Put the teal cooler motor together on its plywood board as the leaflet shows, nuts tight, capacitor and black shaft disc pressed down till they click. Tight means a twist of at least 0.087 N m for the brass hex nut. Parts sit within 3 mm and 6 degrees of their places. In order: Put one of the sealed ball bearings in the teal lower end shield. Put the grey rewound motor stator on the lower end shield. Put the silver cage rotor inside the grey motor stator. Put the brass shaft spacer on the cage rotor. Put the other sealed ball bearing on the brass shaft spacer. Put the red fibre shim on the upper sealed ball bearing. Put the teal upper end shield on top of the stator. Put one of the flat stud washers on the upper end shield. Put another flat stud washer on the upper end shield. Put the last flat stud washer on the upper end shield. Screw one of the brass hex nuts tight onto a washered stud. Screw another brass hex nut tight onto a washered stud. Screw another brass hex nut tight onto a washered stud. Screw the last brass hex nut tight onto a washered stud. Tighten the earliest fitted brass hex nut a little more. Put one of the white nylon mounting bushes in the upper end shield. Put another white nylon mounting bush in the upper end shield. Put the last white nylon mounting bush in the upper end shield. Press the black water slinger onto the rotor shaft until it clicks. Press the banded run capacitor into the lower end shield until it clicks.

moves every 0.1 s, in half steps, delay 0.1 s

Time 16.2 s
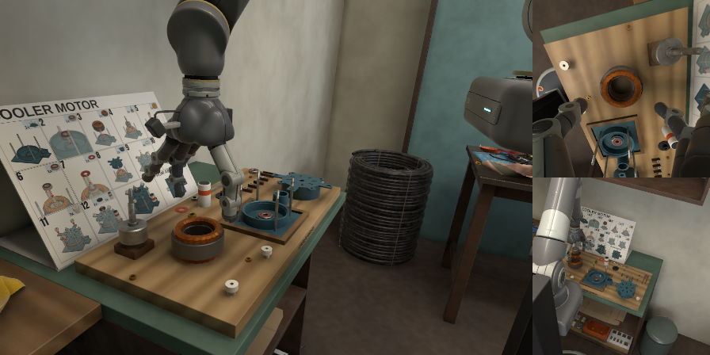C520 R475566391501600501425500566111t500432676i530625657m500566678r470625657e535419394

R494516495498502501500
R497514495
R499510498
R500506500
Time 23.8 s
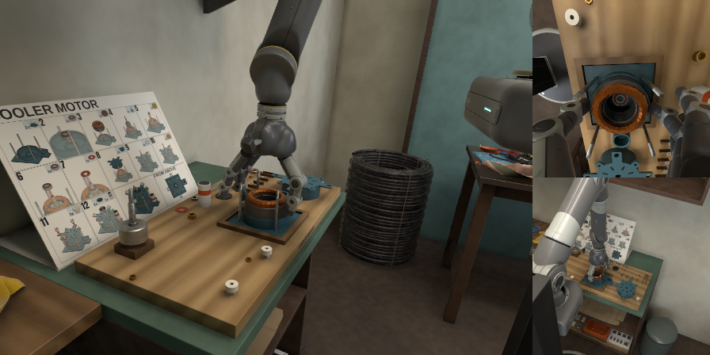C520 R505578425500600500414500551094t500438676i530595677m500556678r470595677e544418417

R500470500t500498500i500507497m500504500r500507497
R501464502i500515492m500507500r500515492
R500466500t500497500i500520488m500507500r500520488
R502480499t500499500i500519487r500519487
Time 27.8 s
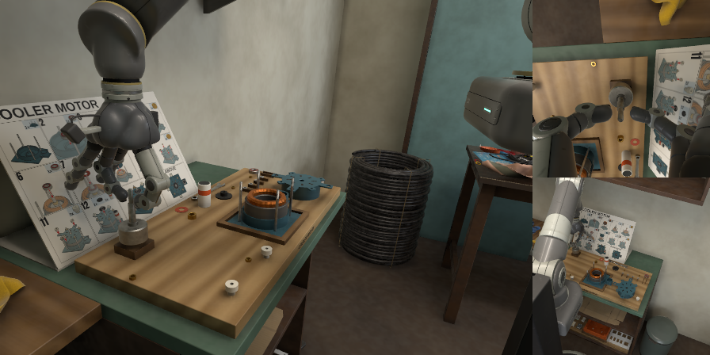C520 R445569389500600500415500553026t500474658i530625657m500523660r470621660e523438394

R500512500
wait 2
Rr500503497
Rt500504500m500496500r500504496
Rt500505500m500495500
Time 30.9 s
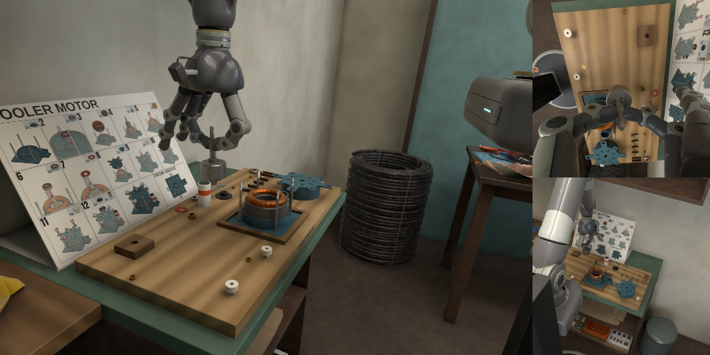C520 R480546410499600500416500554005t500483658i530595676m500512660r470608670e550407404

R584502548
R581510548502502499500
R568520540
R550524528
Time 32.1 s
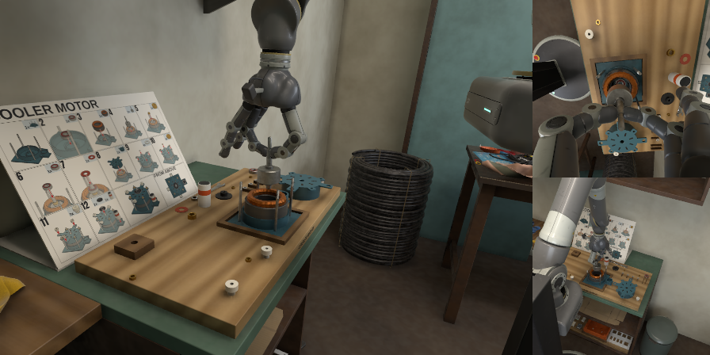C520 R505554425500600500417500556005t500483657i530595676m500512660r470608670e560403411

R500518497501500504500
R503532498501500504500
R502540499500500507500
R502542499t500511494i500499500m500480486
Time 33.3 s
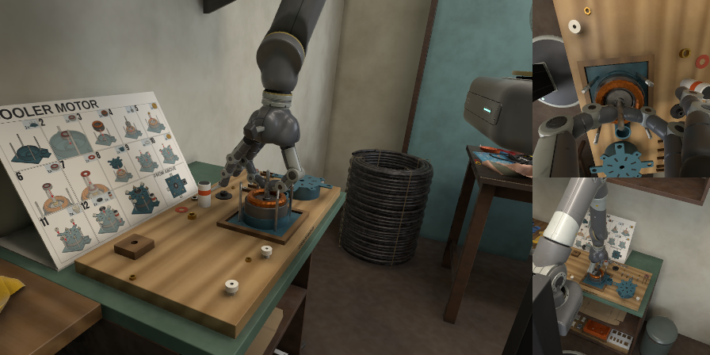C520 R505572425495600500417496556005t500483658i530594676m500512660r470608670e549413415

hold
R500500500t500509495m500484490
Rt500503499m500494497
Rt500499500m500501500
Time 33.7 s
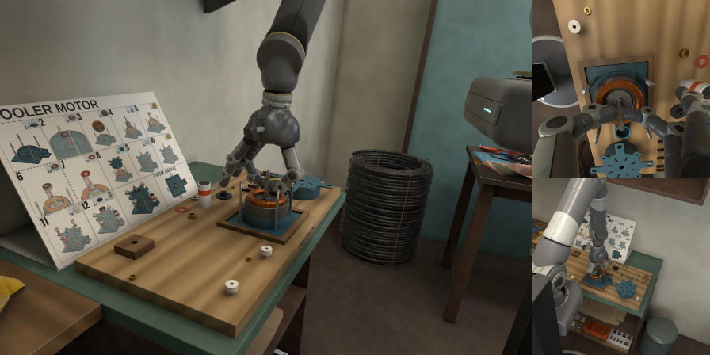C520 R505572425495600500417496556006t500483658i530594676m500512660r470608670e549413415

Rt500498500m500502500
Rt500497500m500503500
Rt500496499m500503499
Rt500492500i500515492m500508500r500508494
Rt500495500i500520489m500507500
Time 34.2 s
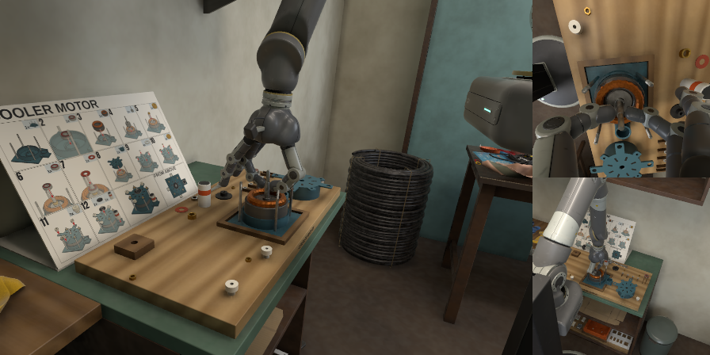C520 R505572425495600500417496556014t500479658i530595676m500516660r470608670e549413415

Ri500522487m500505500r500509493
Ri500517488r500510492
R500498500t500501500i500511492r500508493
R500484500t500501500i500506495r500506495
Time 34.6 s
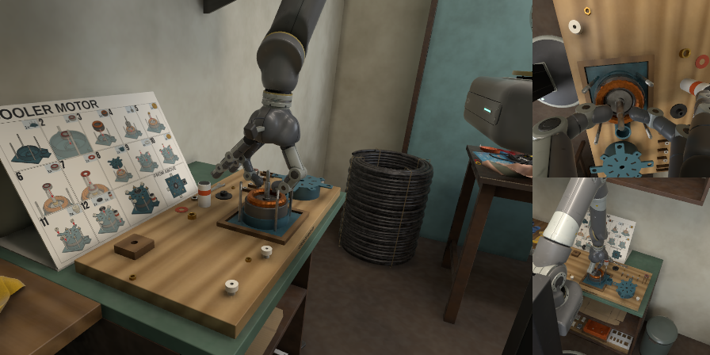C520 R505572425495600500417496556024t500475658i530620661m500522660r470620661e549413415

R500468500i500503497
R497452500500494500500r500504496
R487444499499484498500i500502498r500502498
R458458500500470497500i500504496
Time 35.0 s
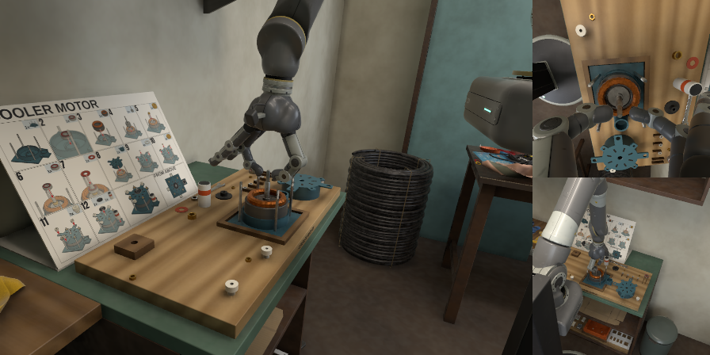C520 R505564425495600500415496553023t500476658i530621660m500522660r470623658e554409414

R428482500500454497500r500503497
R406510496500434497500
R393528498500420497500e447570543
R394546497500414497500
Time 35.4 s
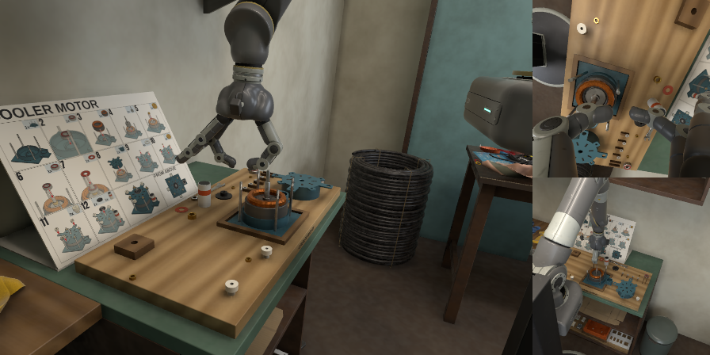C520 R488562424497600499401498514023t500476658i530622660m500522660r470622659e552412417

R402558497502414499500
R416566496503424500500
R437568498503440500500
R464554498501460502500
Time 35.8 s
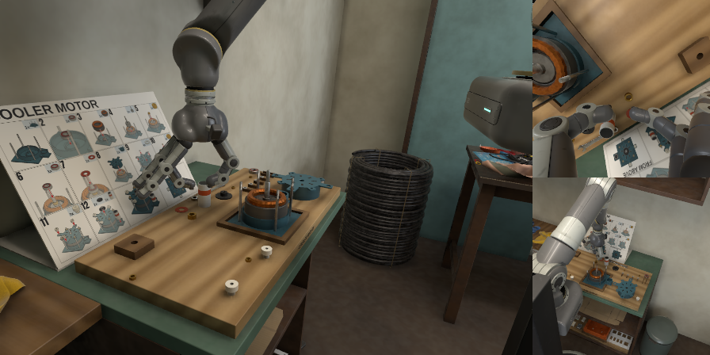C520 R468575423501600499411500455023t500476658i530622660m500522660r470622659e538432424

R484536499502478503500
R496518501502492503500
R500506500
hold
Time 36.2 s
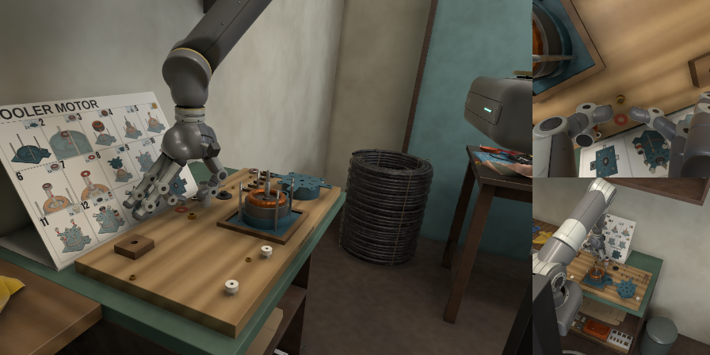C520 R465582423500600500418500442023t500476658i530622660m500522660r470622659e533441425

hold
R500512500
R500524500
R500532500
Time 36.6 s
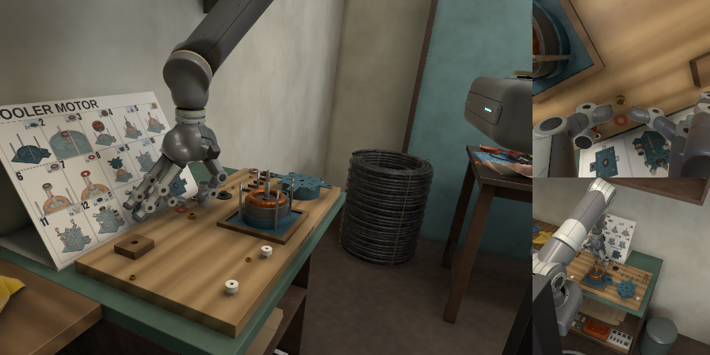C520 R465583423500600500418500442023t500476658i530622660m500522660r470622659e533442425

R500530500
R502524499
R500512500
R501506502
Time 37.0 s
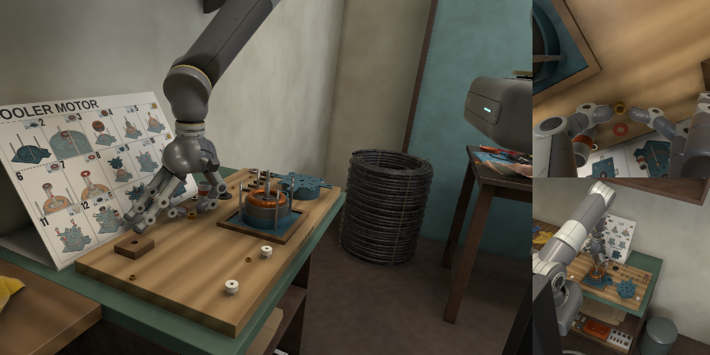C520 R465589423500600500418500442023t500476658i530622660m500522660r470622659e531446425

hold
hold
hold
Rt500505500i500503497m500495500r500502498
hold
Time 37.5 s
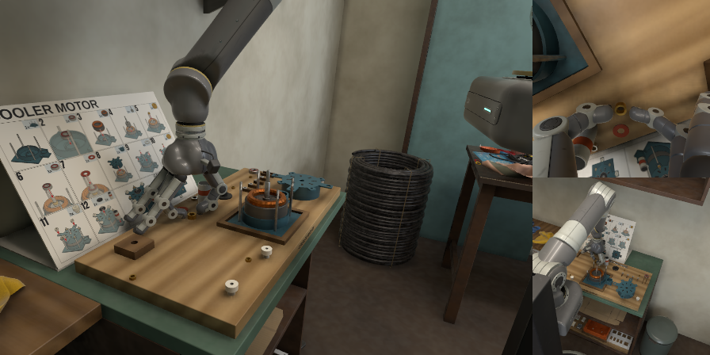C520 R465590424500600500418500442023t500476658i530622660m500522660r470622659e531447425

Rm500495500
Rt500503500m500495500r500503497
Rt500503500m500495500
Rt500503500m500495500
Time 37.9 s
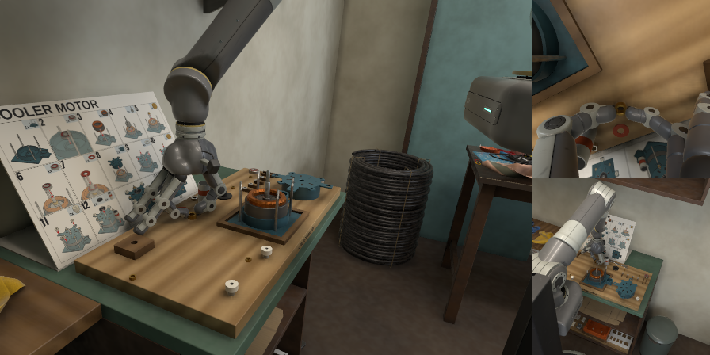C520 R465590424500600500418500442012t500481658i530621660m500516660r470621660e531447425

Rt500500499i500503497m500498499r500503497
Rt500501498i500500499m500495497r500500499
R500498500i500496503r500496503
R500488500t500504498i500495504m500495498r500495504
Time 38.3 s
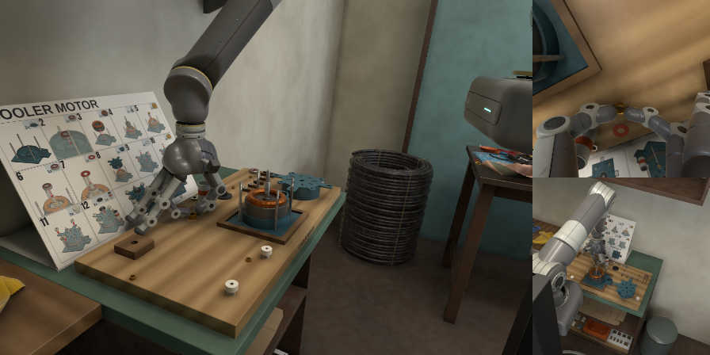C520 R465589424500600500418500442011t500480658i530618662m500515660r470618663e531446425

R503468500500496500500i500496503r500496503
R510446500500492500500i500498501
R528426502500484500500r500499500
R554412500500476500500
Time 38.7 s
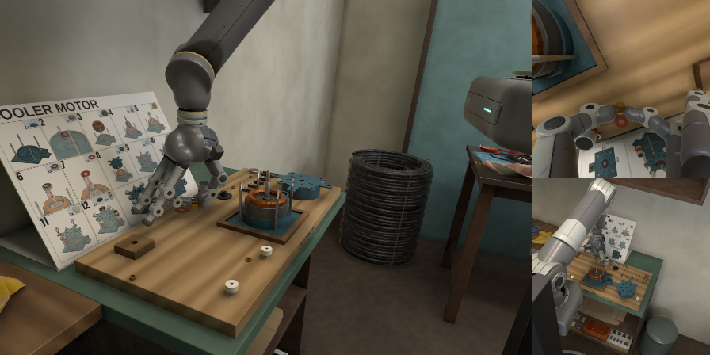C520 R466581424500600500421500439011t500481658i530609670m500515660r470610669e533441425

R577412501500472500500
R593420503499468498500i500504497r500504497e582416515
R600434502499466498500
R606444503499468498500
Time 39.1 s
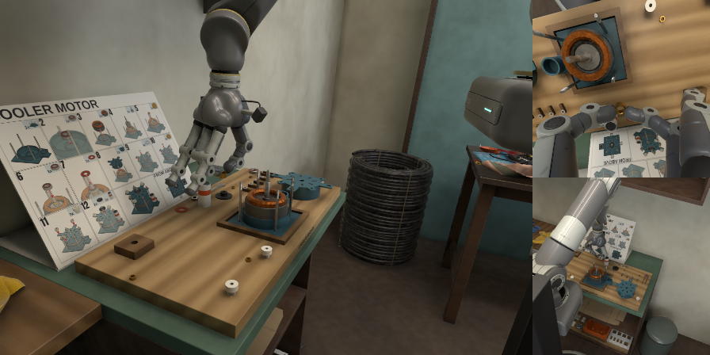C520 R484563424499600500437499423011t500481658i530606672m500515661r470606672e548422427

R597454502500474497500
R582468501500482497500
R554486500498488497500
R528502502498494497500
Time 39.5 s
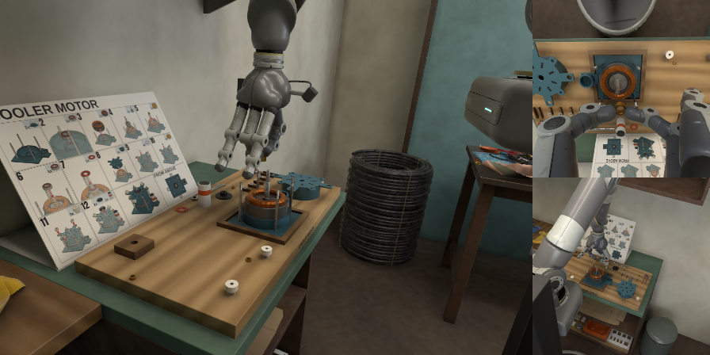C520 R503554424499600501451500413011t500481658i530605672m500515661r470606672e565408426

R511510502
hold
hold
hold
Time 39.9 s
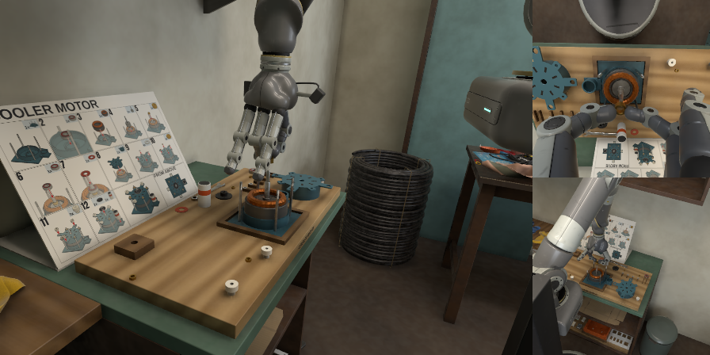C520 R506555425500600500453500412011t500481658i530605672m500515661r470606672e566408427

hold
R499512498
R499524498
R500538500
R500548500
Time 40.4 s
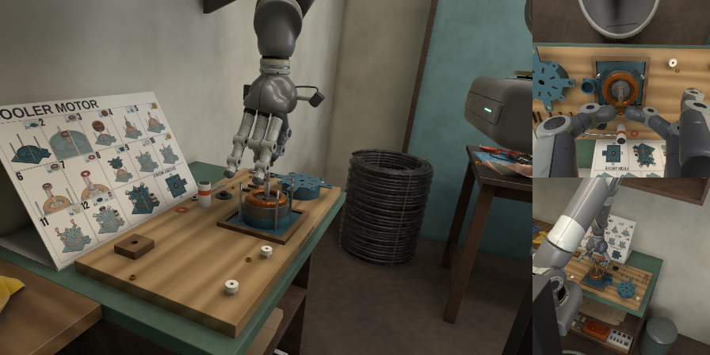C520 R506558424500600500453500412011t500481658i530605672m500515661r470606672e565409427

R500554500
R500550500
R500544500
R500538500
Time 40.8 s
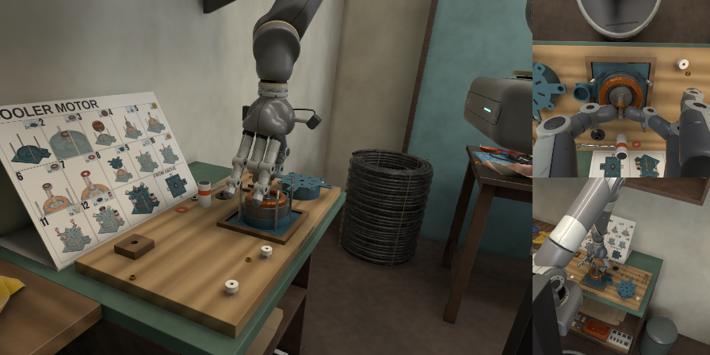C520 R506569424500600499453500412011t500481658i530605672m500515661r470606672e558416430

R500526500
R500514500
R500506500
hold
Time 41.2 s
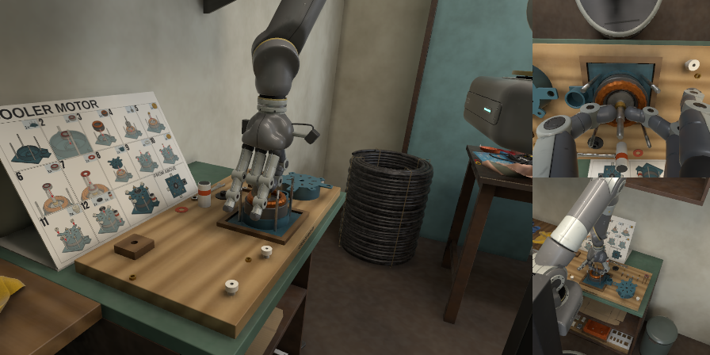C520 R505575424500600500453500412011t500481658i530605672m500515661r470606672e554420430

hold
R500500500t500502499i500504497m500496498r500504497
R500496500t500501500i500502499m500498500r500502499
R500486500t500499500i500501500m500501500r500501500
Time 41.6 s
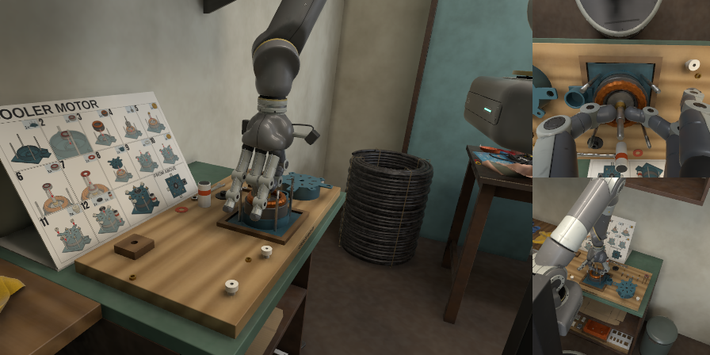C520 R505575424500600500453500412011t500481658i530605672m500515660r470606672e553420430

R501470502t500498500m500502500
R500446500t500496500m500504500
R501430502t500493500i500505497m500508500r500505497
R499438513t500492500i500512492m500510500r500511492
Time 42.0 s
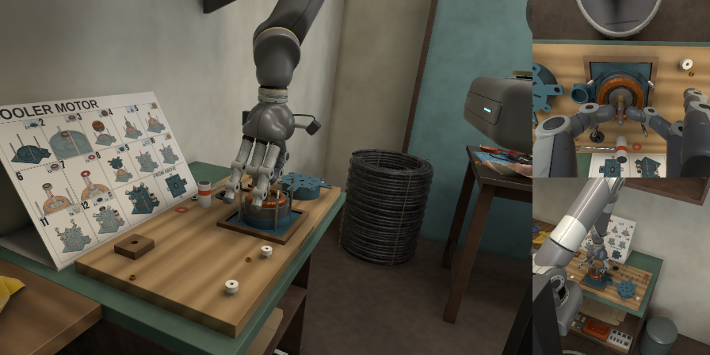C520 R506568424500600500453500412015t500479658i530605672m500517661r470606672e558415429

R497456527500502500500i500512492r500512492
R493474559500504500500r500512490e530500528
R491488587499506498500i500506495r500509492e526518543
R492502609499506498500t500499500i500508493r500505496e518530549
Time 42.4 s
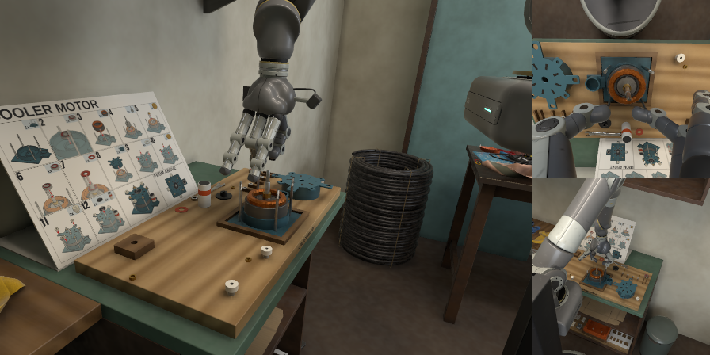C520 R505557431499600500452500412031t500472658i530616664m500526661r470618663e566410430

R489510616500508500500
R489518616500508500500r500505496
R489522616500508500500i500502498r500505496
R489526616501510502500
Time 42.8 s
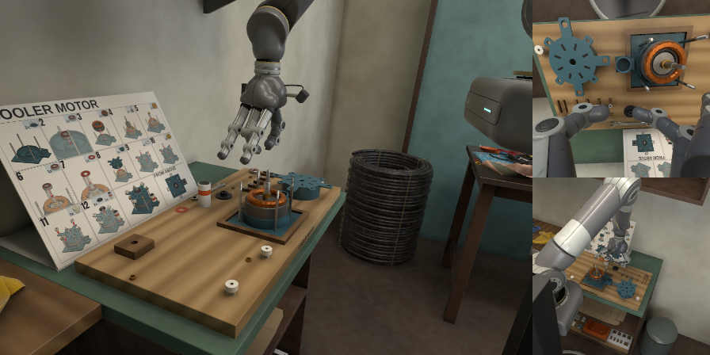C520 R503559456500600499447499415033t500471658i530624658m500527661r470621660e569418441

R490528613503510500500
R491532607503508500500r500502498
R491536607503508500500
R491542605503508500500
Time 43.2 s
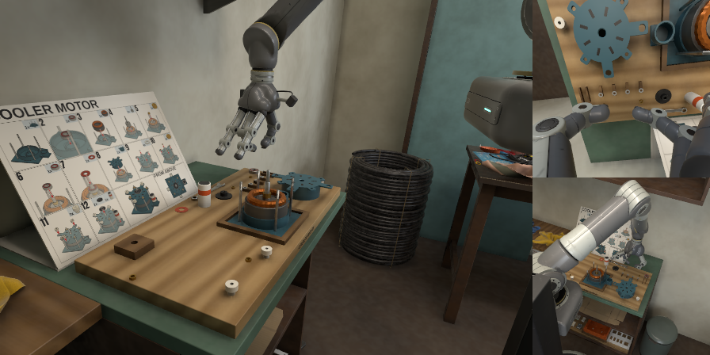C520 R500566481500600499441500419033t500471658i530624657m500527661r470623659e568431451

R491546597501506502500
R491548577501506502500
R495546558
R496538532503502500500
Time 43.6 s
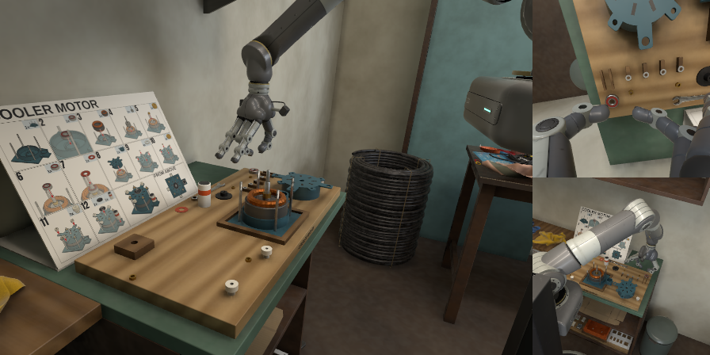C520 R499575501500600499437499422033t500471658i530624657m500527661r470623659e565448459

R498526514
R498512504
hold
hold
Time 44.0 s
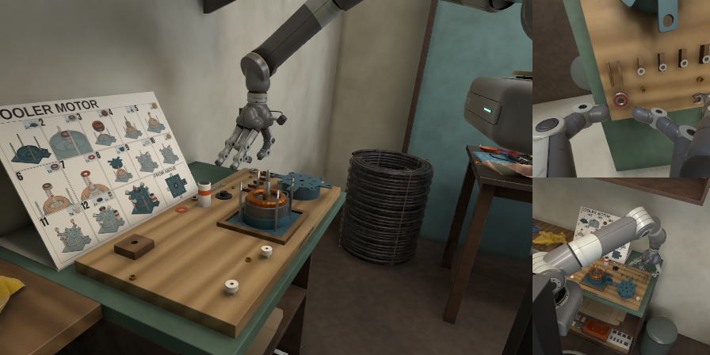C520 R498581506500600499436500423033t500471658i530624657m500527661r470623659e564455460

hold
R500512500
R500526500
R499534498
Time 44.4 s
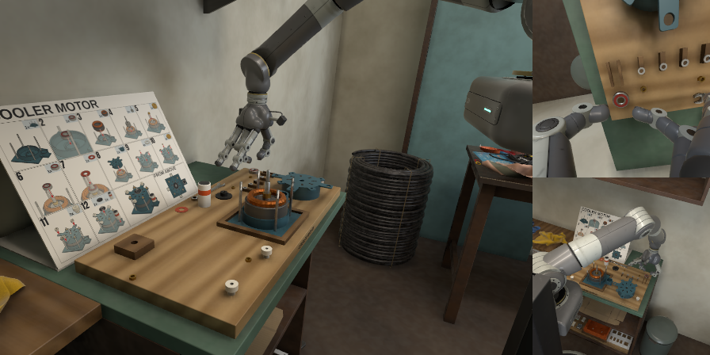C520 R498582506500600500436500423033t500471658i530624657m500527661r470623659e563455460

R499530498
R500522500
R500512500
hold
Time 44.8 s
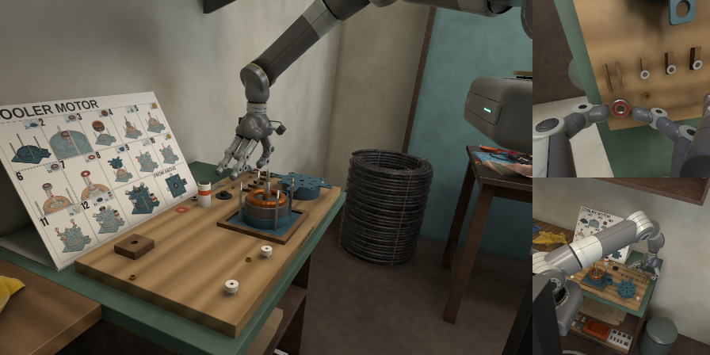C520 R498589506500600500436500423033t500471658i530624657m500527661r470623659e562460461

hold
R500500500
hold
Rt500504500m500495499r500502498
Rt500505500m500494499
R500502500t500505500
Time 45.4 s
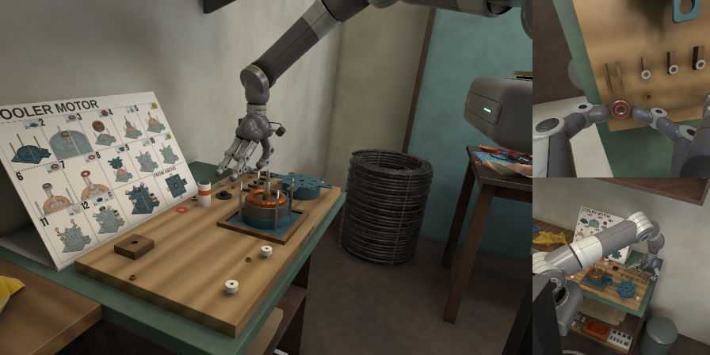C520 R498590506500600500436500423031t500471658i530624657m500526660r470623659e562460461

Rm500495500
Rt500498500m500499500
Rt500500499i500498502m500497499r500501499
R500500500t500501498i500493506m500495498r500497503
R500490500i500493506r500494505
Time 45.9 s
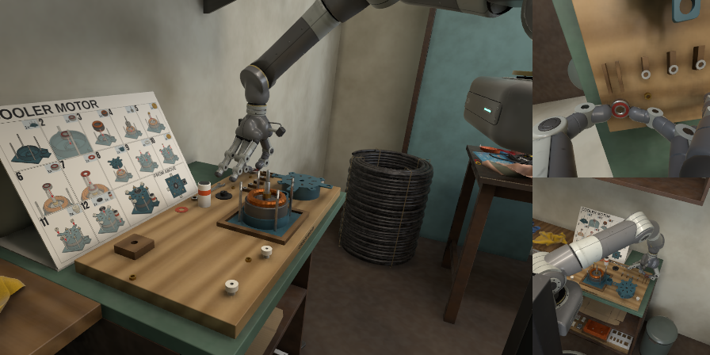C520 R498590506500600500436500423024t500474658i530624658m500521660r470621660e562460461

R500478497t500503499i500492506m500495498r500493505e510484500
R501460487t500504499i500492506r500494505e515464497
R503444473i500492506r500494504
R506432447i500492505m500495498r500493504
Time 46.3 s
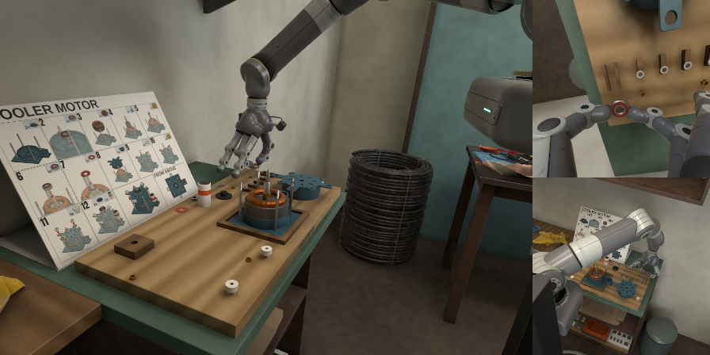C520 R498583504500600500436500423024t500474658i530614666m500521660r470614666e564456461

R508428415500502500500i500492505r500495503
R508434398i500493504r500494503
R510444390i500493504r500493504
R510452387
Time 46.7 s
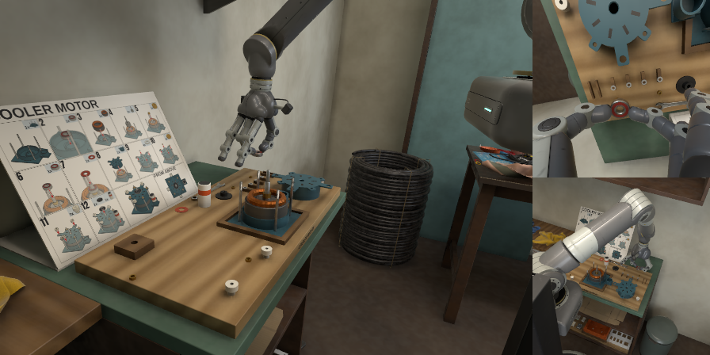C520 R500569486499600501436500423024t500474658i530605671m500521660r470606670e567437454

R510458387
R509462385
R510466387e503446453
R512470386e503452453
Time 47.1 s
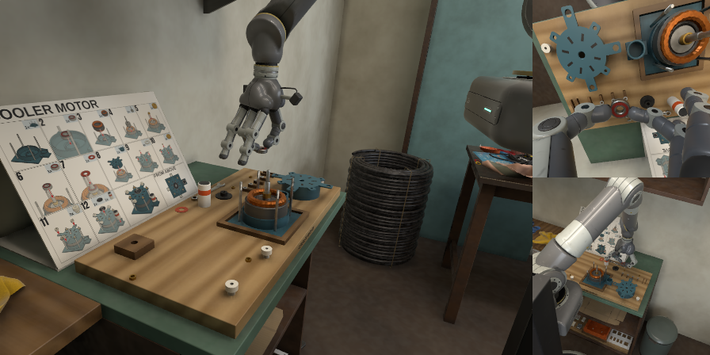C520 R502560461499600501436500423024t500474658i530601673m500521660r470601673e568420443

R510474387
R510478390
R509480395
R507488414
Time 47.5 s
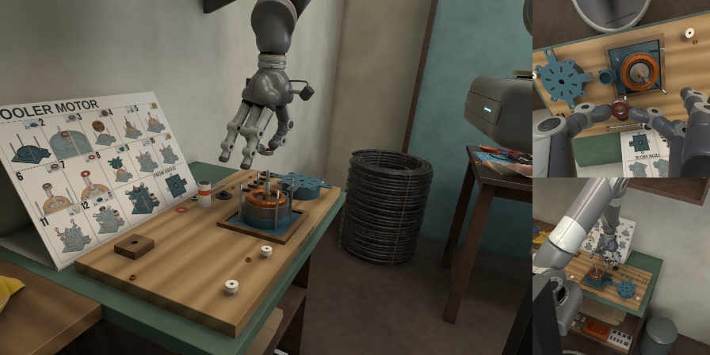C520 R505554436499600501436500423024t500474658i530601673m500521660r470601673e568410431

R507496438
R504506465
R501512487
R500510497
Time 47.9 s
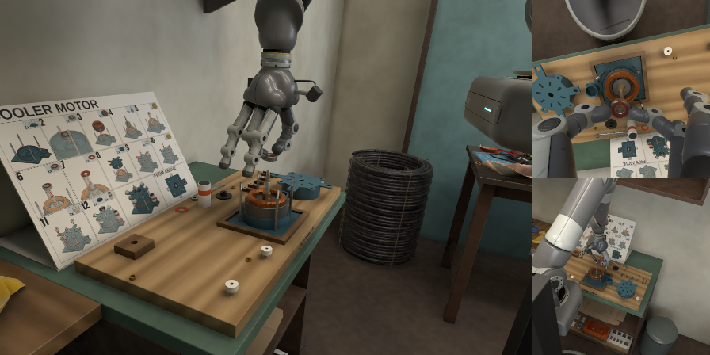C520 R506554424500600501436500423024t500474658i530601673m500521660r470601673e566406424

hold
hold
hold
R497510500
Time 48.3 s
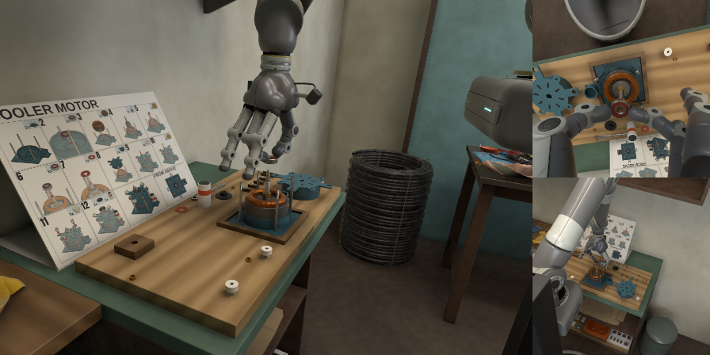C520 R506555424500600500436500423024t500474658i530601673m500521660r470601673e565407424

R497524500
R497542500
R500552500
R500556500
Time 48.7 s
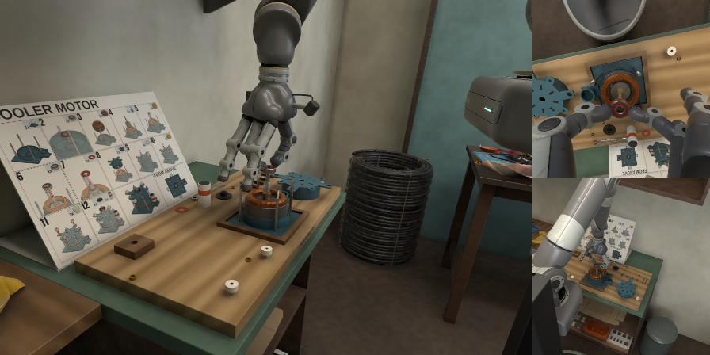C520 R505562424500600500436500423024t500474658i530601673m500521660r470601673e562410426

R500552500
R502538499
R500520500
R500508500
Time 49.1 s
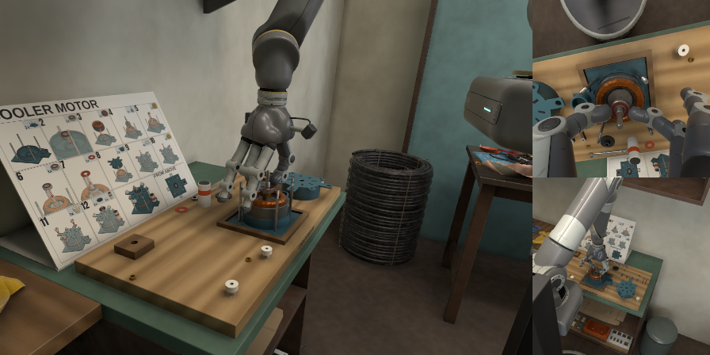C520 R505572424500600500436500423024t500474658i530601673m500521660r470601673e555416428

hold
hold
hold
Rt500502499m500497499r500499500
Rt500500499m500499500r500499500
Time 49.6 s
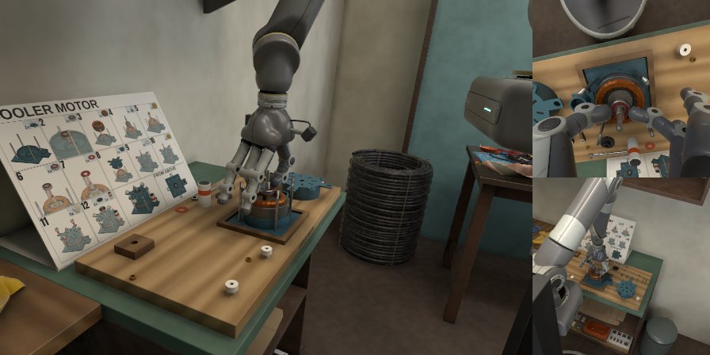C520 R505572424500600500436500423024t500474658i530601673m500521660r470601673e554417427

Rt500498500m500502500r500501500
Rt500497500m500503500r500501500
Rt500496500i500502499m500505500r500502499
Rt500499500i500512493r500512493
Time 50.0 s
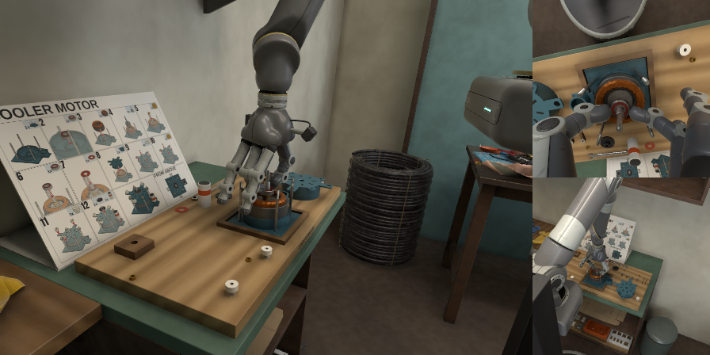C520 R505572424500600500436500423027t500472658i530601673m500523660r470602673e554417427

Ri500516490r500516490
Ri500516489r500515490
R501492502i500512490r500509493
R500478500i500509493r500506495
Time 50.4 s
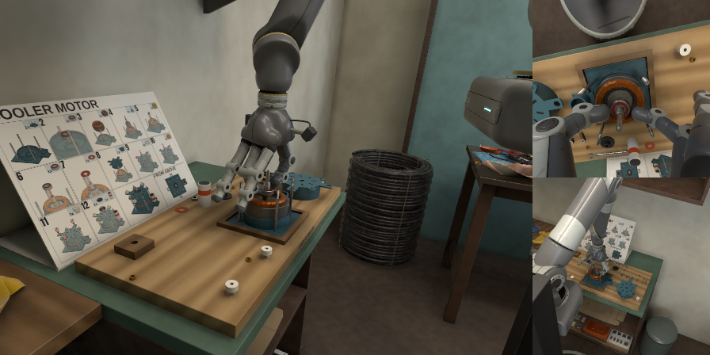C520 R505572424500600500436500423031t500471658i530617663m500526660r470618663e554417427

R498464501r500505495
R496454501500498500500i500503498r500504496
R478458503500490500500r500504496
R451470510500482500500r500503497
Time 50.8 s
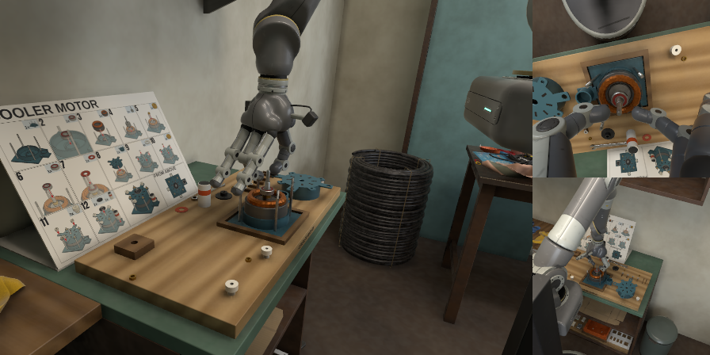C520 R504564424499600500437500422031t500471658i530625657m500526660r470620661e558413426

R420488515499470498500
R398502519499458498500e462556532
R387514521500450500500r500503497e452572532
R387526521500446500500r500503497
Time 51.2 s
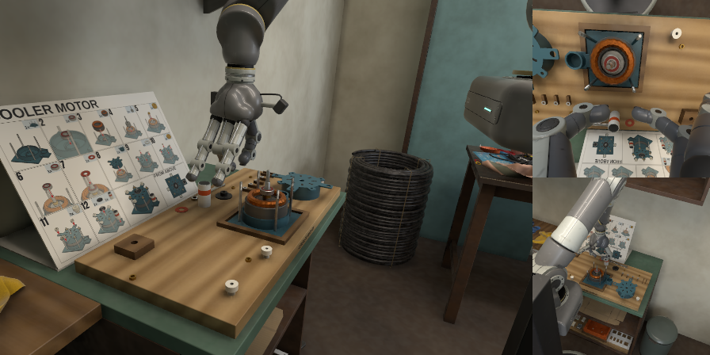C520 R486562428500600500460500408031t500471658i530625657m500526660r470619662e555419431

R394540520500446500500r500503497
R402554518501448502500r500503497
R422562514502456503500
R445566510502466503500r500505496
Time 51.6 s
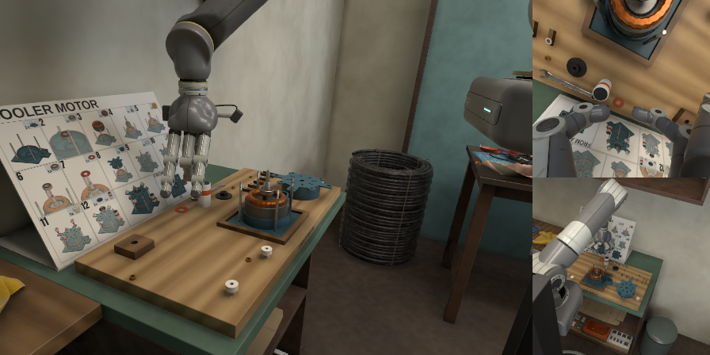C520 R463572432501600499499499400031t500471658i530625657m500526660r470616664e542439435

R467556506501478502500
R487540502501488502500
R498522501502494503500r500505496
R501508502r500505496
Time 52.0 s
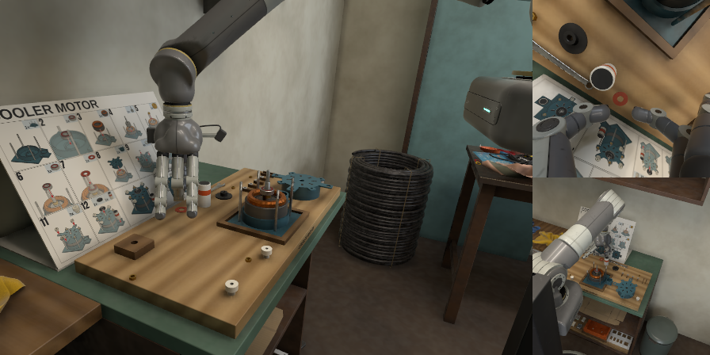C520 R457583433501600500514499401031t500471658i530624657m500526660r470621661e535452434

hold
hold
hold
R502512499498500501500
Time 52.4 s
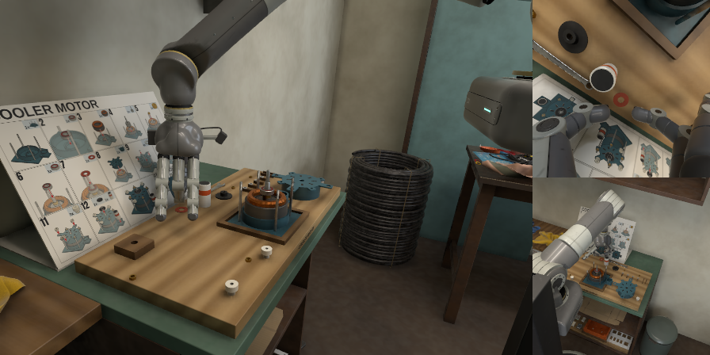C520 R457583433500600500514500401031t500471658i530624657m500526660r470624657e534452434

R502526499
R500534500
R500534500
R500526500
